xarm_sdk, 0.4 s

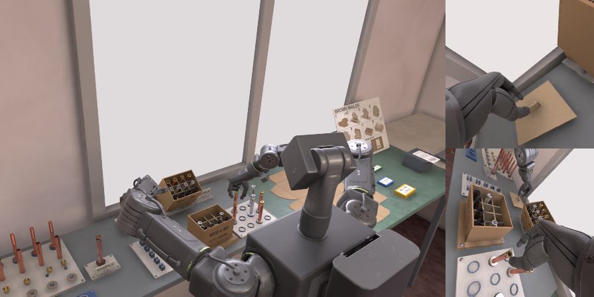R 525 -194 133, 0 0 -100, 71 71 0, 13, tips 13 21 105, 12 58 106, 5 37 62, -9 34 56, -18 32 50. L 724 125 64, 10 0 -100, -99 -10 -10, 9, tips 13 -24 105, 13 -54 106, 6 -36 63, -8 -34 56, -18 -33 50. Base. Camera -349 621 952, 68 -57 -46, -61 -79 8
right.set_servo_cartesian([525.2, -194.2, 133.4, 179.9, 0.0, 135.0])
right.set_gripper_position(141)
right.move_thumb(12.6, 21.1, 104.7)
right.move_index(12.5, 57.6, 105.6)
right.move_middle(5.4, 36.7, 62.0)
right.move_ring(-8.7, 33.9, 55.6)
right.move_little(-18.1, 32.4, 49.8)
left.set_servo_cartesian([724.2, 124.8, 64.0, -174.3, -0.4, -84.4])
left.set_gripper_position(90)
left.move_thumb(12.6, -24.1, 104.6)
left.move_index(12.7, -54.0, 105.6)
left.move_middle(5.6, -36.4, 62.7)
left.move_ring(-8.2, -34.0, 55.8)
left.move_little(-18.0, -32.8, 50.5)
base.move(0.0, 0.0, 0.0)

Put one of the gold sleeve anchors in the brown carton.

right.set_servo_cartesian([525.4, -194.5, 116.6, 179.9, 0.2, 135.0])
right.set_gripper_position(139)
right.move_thumb(12.5, 21.3, 104.6)
right.move_index(12.4, 57.2, 105.6)
right.move_middle(5.4, 36.6, 61.9)
right.move_ring(-8.8, 33.6, 55.4)
right.move_little(-17.8, 32.4, 49.9)
left.set_servo_cartesian([724.1, 124.7, 64.0, -174.3, -0.4, -84.4])
left.move_thumb(12.5, -23.8, 104.9)
left.move_index(12.3, -54.1, 105.8)
left.move_middle(5.6, -36.5, 62.8)
left.move_ring(-9.0, -34.0, 55.3)
left.move_little(-17.8, -33.0, 50.8)
